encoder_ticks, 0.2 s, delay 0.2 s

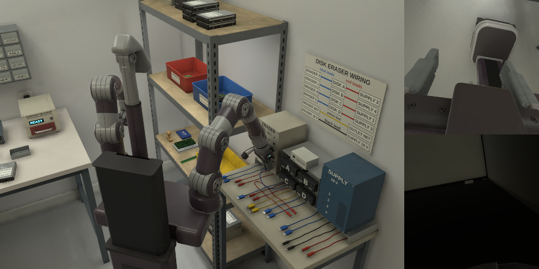R joints 18 21 29 96 -28 18 52, 476 -361 84, 24 -24 -94, -70 -71 0, 15. L joints 15 -1 0 127 0 54 -15, 321 260 241, 0 0 -100, 0 -100 0, 94. Torso joints 653. Base. Camera -995 -553 1138, 81 29 -51, 31 -95 -4
2258,2292,2378,3135,1729,2255,2638,15,2217,2042,2043,3487,2048,2667,1880,94,653,0,0,2048

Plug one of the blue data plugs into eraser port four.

2267,2309,2387,3101,1686,2242,2670,0,2210,2044,2043,3485,2046,2669,1887,94,653,0,0,2048
